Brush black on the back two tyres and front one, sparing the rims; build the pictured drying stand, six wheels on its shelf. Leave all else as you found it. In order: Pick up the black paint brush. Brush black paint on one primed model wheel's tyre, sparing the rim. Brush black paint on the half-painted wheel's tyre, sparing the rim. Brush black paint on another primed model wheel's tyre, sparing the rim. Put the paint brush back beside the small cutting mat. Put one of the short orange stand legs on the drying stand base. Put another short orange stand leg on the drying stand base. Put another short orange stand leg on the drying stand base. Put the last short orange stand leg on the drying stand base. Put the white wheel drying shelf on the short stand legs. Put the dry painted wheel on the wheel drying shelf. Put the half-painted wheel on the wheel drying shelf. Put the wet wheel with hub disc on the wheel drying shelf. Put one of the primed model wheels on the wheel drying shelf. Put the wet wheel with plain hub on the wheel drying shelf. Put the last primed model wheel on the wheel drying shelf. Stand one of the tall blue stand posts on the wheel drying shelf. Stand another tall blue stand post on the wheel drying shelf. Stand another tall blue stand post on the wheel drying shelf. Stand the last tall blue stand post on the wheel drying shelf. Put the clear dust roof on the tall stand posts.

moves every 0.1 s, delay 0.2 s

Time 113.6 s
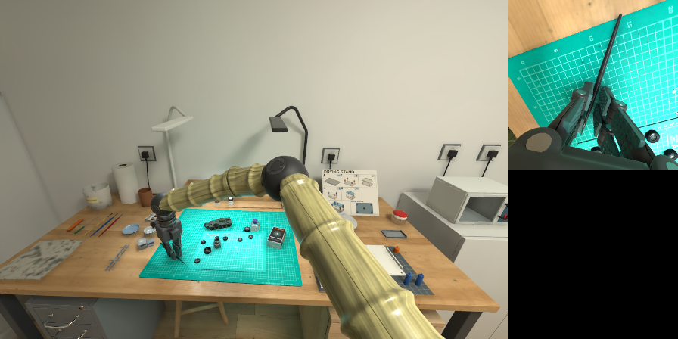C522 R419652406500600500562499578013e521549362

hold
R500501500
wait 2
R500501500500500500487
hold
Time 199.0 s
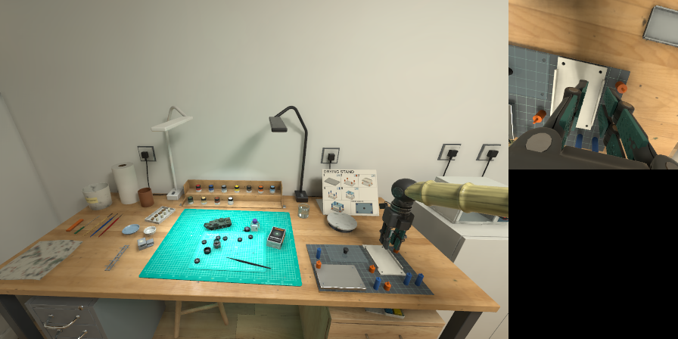C522 R639639407499600499599501490028e666543297

R513499504500497499500
R502498501
hold
hold
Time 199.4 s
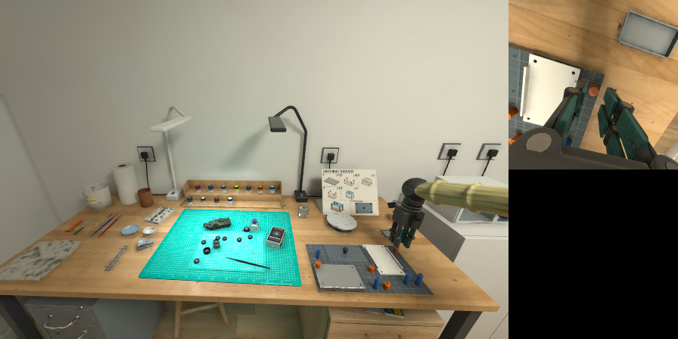C522 R648640410500600500600500496028e666545297

hold
R498499499
R498499499
R497499499
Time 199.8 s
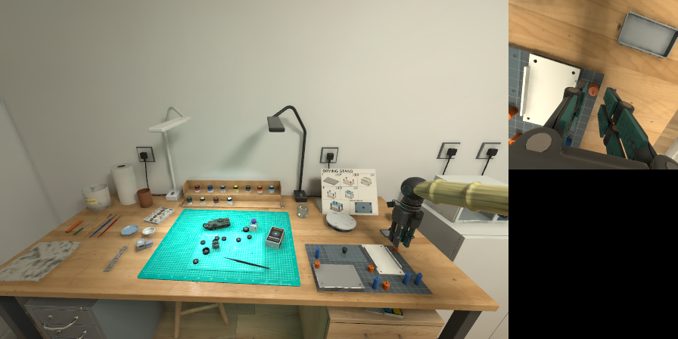C523 R647640410500600500600500496028e664545297

hold
hold
hold
hold
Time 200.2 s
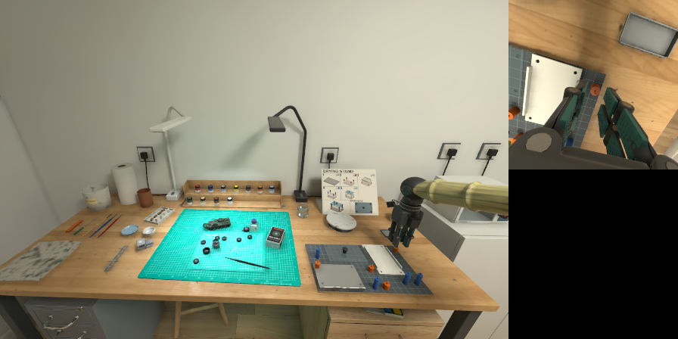C522 R647639410500600500600500496028e665544297

R502511501e502509502
R503521501e501511505
R503524501
R501520501
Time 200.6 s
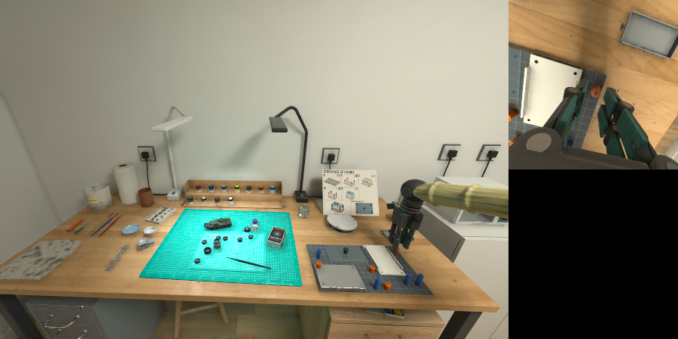C522 R649642410500600500600500496028e667546298

R499510500
R498501499501500500500
hold
hold
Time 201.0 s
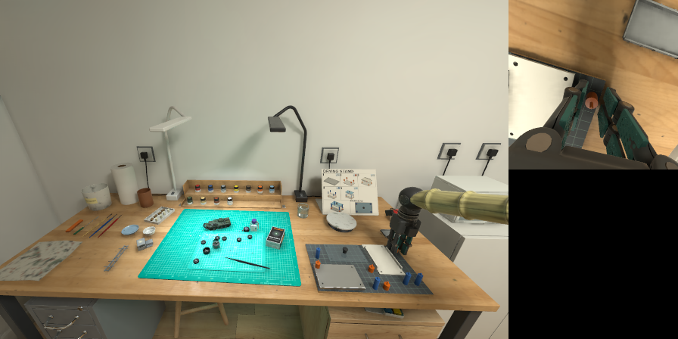C522 R649650410500600499600500496028e665548300

hold
hold
R498499499500500500472
hold
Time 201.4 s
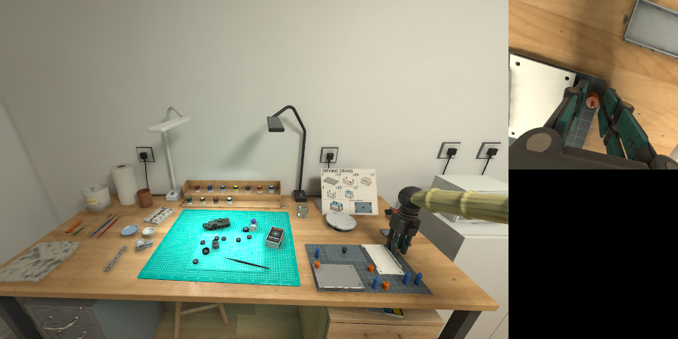C523 R647650410500600500600500496028e664548299

hold
hold
R500494500
R500481499
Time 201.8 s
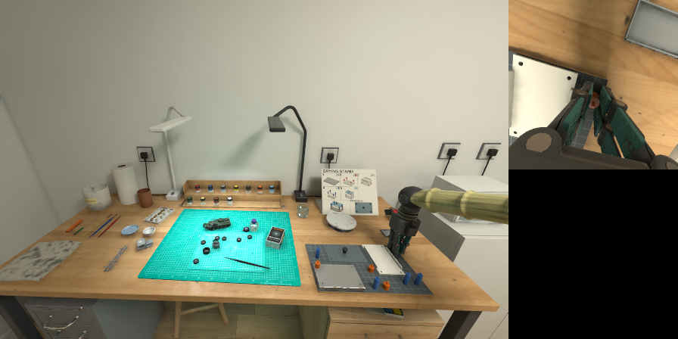C522 R647649410500600500600500496014e665548299

R490476496
R473481490e502495493
R459490485e501495495
R453497483e499494498
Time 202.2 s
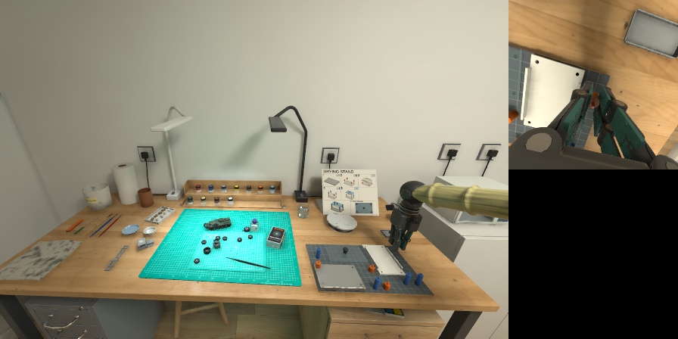C522 R645642409500600501600500496014e666546297

R452499482e497492501
R452500482e496493503
R452500482e494491505
R452500482e492490507
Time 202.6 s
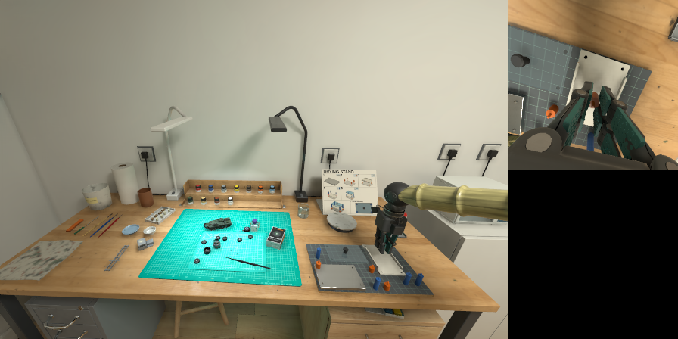C522 R627640402500600501600500496013e666542296

R452500482e491489509
R453501482e489488511
R459502486500500500500e489489512
R472507490
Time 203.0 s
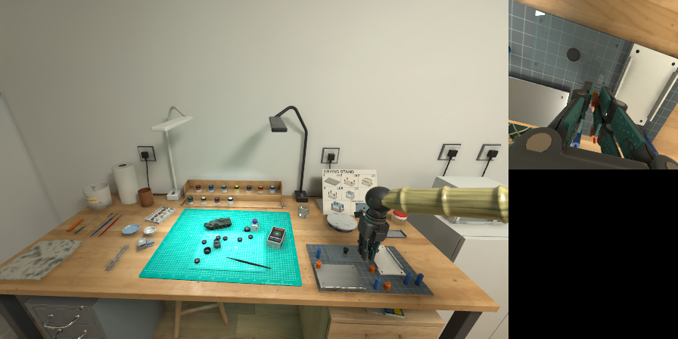C522 R604640393500600500600500496013e663538298

R485508494
hold
hold
R499499500
